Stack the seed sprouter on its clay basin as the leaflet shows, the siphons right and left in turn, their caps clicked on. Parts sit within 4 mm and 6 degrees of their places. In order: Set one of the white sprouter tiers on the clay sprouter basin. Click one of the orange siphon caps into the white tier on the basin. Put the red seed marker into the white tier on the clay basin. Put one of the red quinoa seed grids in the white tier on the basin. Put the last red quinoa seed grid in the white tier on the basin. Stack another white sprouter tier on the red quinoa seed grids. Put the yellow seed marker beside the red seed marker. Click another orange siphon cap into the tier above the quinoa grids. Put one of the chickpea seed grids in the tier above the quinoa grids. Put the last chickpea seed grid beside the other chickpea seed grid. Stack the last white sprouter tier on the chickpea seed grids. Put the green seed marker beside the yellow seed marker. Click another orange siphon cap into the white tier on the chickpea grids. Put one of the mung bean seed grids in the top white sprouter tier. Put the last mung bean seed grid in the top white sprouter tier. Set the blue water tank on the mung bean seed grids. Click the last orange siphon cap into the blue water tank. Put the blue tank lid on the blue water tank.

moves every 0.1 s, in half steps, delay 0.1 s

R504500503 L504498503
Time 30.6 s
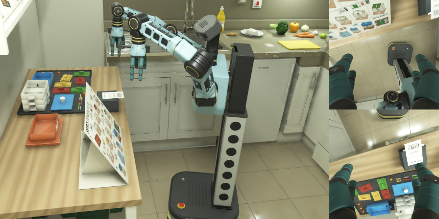C529 R443659701500600500491500400111t519434631i519566631m481566631r481434631e511637715 L478647597500600500509500600112t519566631i519434631m481434631r481566631e540621564

R504496503e498500500 L502494502
R504486503e498488500 L502484502e498484502
R506470501e500470500 L502468502e498470502
R506452501e494466491 L504450501e497456504
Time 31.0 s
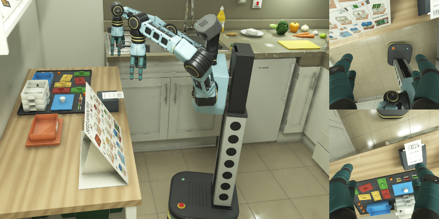C529 R443658701500600500491500400111t519434631i519566631m481566631r481434631e511636715 L478645598500600500509500600112t519566631i519434631m481434631r481566631e540620565

R506436501e485476475 L504434501e496444507
R504432503e484470476 L504430501e497438505
R504432501e489460484 L502432502e497436505
R504434503e495448493 L502434502e497436504
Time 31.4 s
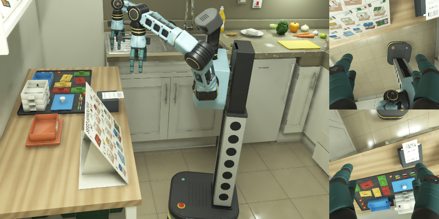C529 R443649701500600500491500400111t519434631i519566631m481566631r481434631e509631712 L478636597500600500509500600112t519566631i519434631m481434631r481566631e540613565

R504434503e498442498 L504434503e497436504
R504436503e500438500 L504434503e498438502
R504436503e500438500 L504434503e498438502
R504436501e500438500 L504436501e498438502
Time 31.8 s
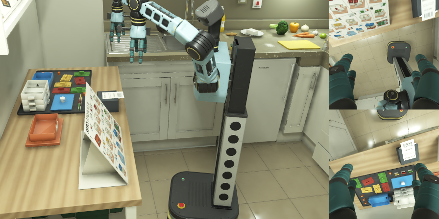C529 R443638701500600500491500400111t519434631i519566631m481566631r481434631e509623712 L478626598500600500509500600112t519566631i519434631m481434631r481566631e540603565

R504438501e501434504 L504438501e498438502
R504448501e512414523 L504446501e498440498
R505462503e513424525 L504460503e498452498
R505478503e512450521
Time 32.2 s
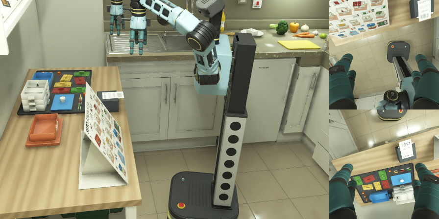C529 R442629701500600500491500400111t519434631i519566631m481566631r481434631e509612712 L478617597500600500509500600112t519566631i519434631m481434631r481566631e540593565

Re504480509
hold
hold
hold
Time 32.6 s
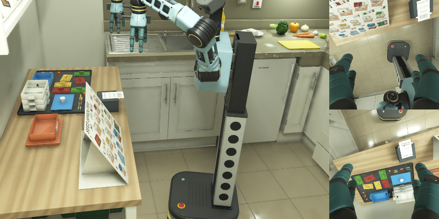C529 R443628701500600500491500400111t519434631i519566631m481566631r481434631e511605715 L478615598500600500509500600112t519566631i519434631m481434631r481566631e540589564

hold
hold
Rt500496498i500504498m500504498r500496498
Rt500488494i500513494m500513494r500487494
Rt500479487i500522487m500522487r500478487
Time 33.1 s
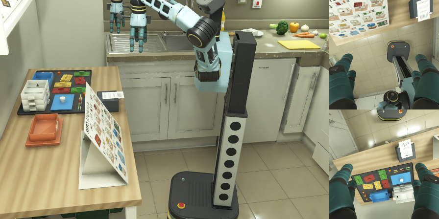C529 R443627701500600500491500400111t519433631i519566631m481566631r481434631e511605715 L478615598500600500509500600112t519566631i519434631m481434631r481566631e541589564

Rt500477484i500524484m500524484r500476484
Rt500483488i500518487m500518487r500482487
hold
hold
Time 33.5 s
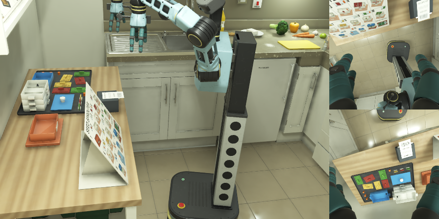C529 R443628701500600500491500400111t519408615i519590617m481590617r481410617e511605715 L478615598500600500509500600112t519566631i519434631m481434631r481566631e541589564

hold
R513510519t500504503i500496503m500496503r500504503 L513510498
R525522538500498500500t500514509i500486509m500486509r500514509e536454576 L524524494500502500500
R545540570500496500500i500487508m500487508r500513508e557444634 L545546489500504500500
